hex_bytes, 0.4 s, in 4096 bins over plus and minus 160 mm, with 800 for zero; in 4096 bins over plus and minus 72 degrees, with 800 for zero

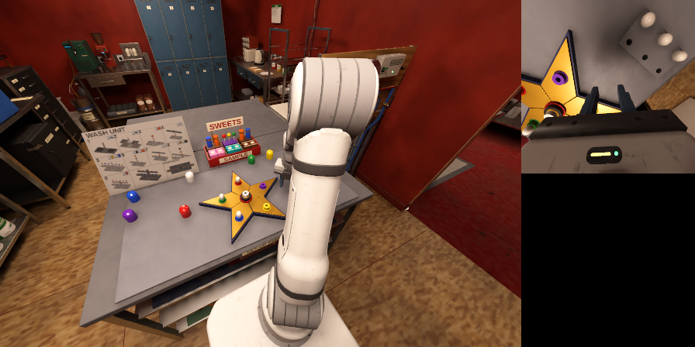R 113 549 518, -1 100 0, 93 1 -37, 34. Base. Camera 1529, 0 68 74, 100 0 0

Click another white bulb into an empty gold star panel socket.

B8DAAE88B800800800AFE800800800
